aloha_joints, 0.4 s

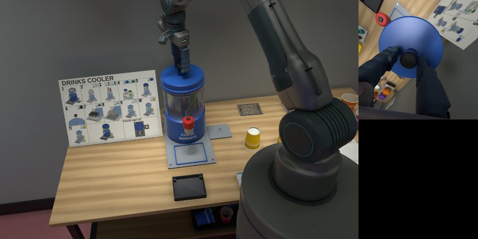R joints -12 39 82 0 59 93, 647 127 342, 0 -1 -100, 99 16 0, 46. Torso joints 254. Base. Camera -355 441 936, 74 -22 -64, -33 -94 -6
[-0.205, 0.675, 1.440, -0.007, 1.023, 1.622, 0.51, 0.254, 0.000, 0.000, 0.000]

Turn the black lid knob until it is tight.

[-0.232, 0.655, 1.479, -0.007, 0.999, 0.703, 0.51, 0.254, 0.000, 0.000, 0.000]
